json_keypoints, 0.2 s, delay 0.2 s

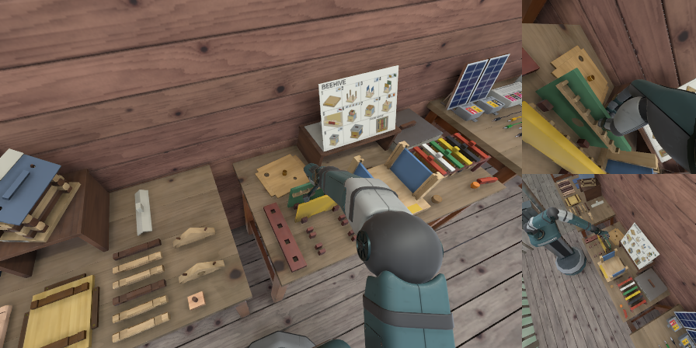R 342 655 142, 34 1 -94, -2 100 1, 3, tips 15 37 124, 20 55 125, 4 55 125. Base. Head 70 53. Camera -34 244 873, 21 57 -80, 94 -35 0
{"arm": {"points": [301.5, 653.0, 254.6, 342.5, 643.4, 141.7, 342.1, 666.3, 141.9], "thumb": [15.5, 37.1, 123.8], "index": [20.3, 54.8, 125.3], "middle": [4.4, 55.4, 124.8]}, "base": [0.0, 0.0, 0.000], "head": [1.217, 0.919]}

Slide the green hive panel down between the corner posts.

{"arm": {"points": [314.0, 644.1, 317.3, 354.9, 635.2, 204.4, 354.9, 655.2, 204.5], "thumb": [19.7, 68.1, 108.8], "index": [19.0, 34.0, 115.3], "middle": [4.4, 45.7, 120.1]}, "base": [0.2, 0.0, 0.000]}
